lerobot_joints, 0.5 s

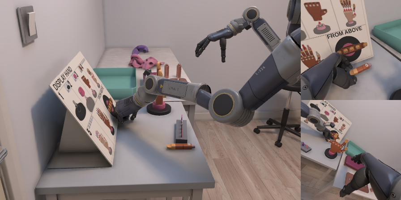R joints 91 30 -60 127 53 -89 -13, 401 -301 221, 19 5 -98, 95 25 20, 96, tips 15 -12 123, 21 106 124, 4 106 125, -13 107 122, -28 104 102. L joints -1 44 -42 47 7 -42 71, 681 5 15, 17 -43 -89, -93 -37 0, 17, tips 15 -24 124, 15 -69 125, 6 -44 74, -10 -40 66, -21 -39 59. Torso joints 599. Base. Camera 273 883 494, 30 -87 -38, -94 -33 0
{"right_j1.pos": 91.5, "right_j2.pos": 30.3, "right_j3.pos": -60.4, "right_j4.pos": 127.4, "right_j5.pos": 53.4, "right_j6.pos": -89.5, "right_j7.pos": -12.9, "right_grip.pos": 100, "right_thumb_x.pos": 15.0, "right_thumb_y.pos": -12.0, "right_thumb_z.pos": 123.1, "right_index_x.pos": 21.1, "right_index_y.pos": 105.7, "right_index_z.pos": 124.2, "right_middle_x.pos": 4.0, "right_middle_y.pos": 106.3, "right_middle_z.pos": 125.3, "right_ring_x.pos": -12.5, "right_ring_y.pos": 106.7, "right_ring_z.pos": 121.6, "right_little_x.pos": -28.1, "right_little_y.pos": 104.4, "right_little_z.pos": 102.2, "left_j1.pos": -0.5, "left_j2.pos": 43.8, "left_j3.pos": -41.6, "left_j4.pos": 46.6, "left_j5.pos": 6.6, "left_j6.pos": -41.8, "left_j7.pos": 71.4, "left_grip.pos": 18, "left_thumb_x.pos": 14.9, "left_thumb_y.pos": -24.3, "left_thumb_z.pos": 124.2, "left_index_x.pos": 15.4, "left_index_y.pos": -69.0, "left_index_z.pos": 125.4, "left_middle_x.pos": 6.3, "left_middle_y.pos": -43.8, "left_middle_z.pos": 74.3, "left_ring_x.pos": -9.8, "left_ring_y.pos": -40.5, "left_ring_z.pos": 65.7, "left_little_x.pos": -21.2, "left_little_y.pos": -38.9, "left_little_z.pos": 59.2, "t1.pos": 598.7, "forward.pos": 0.0, "left.pos": 0.0, "turn_left.pos": 0.0}

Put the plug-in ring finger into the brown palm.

{"right_j1.pos": 91.5, "right_j2.pos": 30.3, "right_j3.pos": -60.4, "right_j4.pos": 127.4, "right_j5.pos": 53.4, "right_j6.pos": -89.5, "right_j7.pos": -12.9, "right_grip.pos": 100, "right_thumb_x.pos": 14.9, "right_thumb_y.pos": -12.0, "right_thumb_z.pos": 123.1, "right_index_x.pos": 21.1, "right_index_y.pos": 105.6, "right_index_z.pos": 124.3, "right_middle_x.pos": 3.9, "right_middle_y.pos": 106.3, "right_middle_z.pos": 125.3, "right_ring_x.pos": -12.6, "right_ring_y.pos": 106.7, "right_ring_z.pos": 121.6, "right_little_x.pos": -28.2, "right_little_y.pos": 104.3, "right_little_z.pos": 102.2, "left_j1.pos": -0.5, "left_j2.pos": 43.7, "left_j3.pos": -41.6, "left_j4.pos": 46.6, "left_j5.pos": 6.5, "left_j6.pos": -41.7, "left_j7.pos": 71.5, "left_grip.pos": 4, "left_thumb_x.pos": 15.0, "left_thumb_y.pos": -32.1, "left_thumb_z.pos": 124.2, "left_index_x.pos": 15.5, "left_index_y.pos": -59.1, "left_index_z.pos": 125.5, "left_middle_x.pos": 6.2, "left_middle_y.pos": -43.8, "left_middle_z.pos": 74.4, "left_ring_x.pos": -9.8, "left_ring_y.pos": -40.5, "left_ring_z.pos": 65.7, "left_little_x.pos": -20.9, "left_little_y.pos": -38.9, "left_little_z.pos": 59.3, "t1.pos": 598.7, "forward.pos": 0.0, "left.pos": 0.1, "turn_left.pos": 0.0}
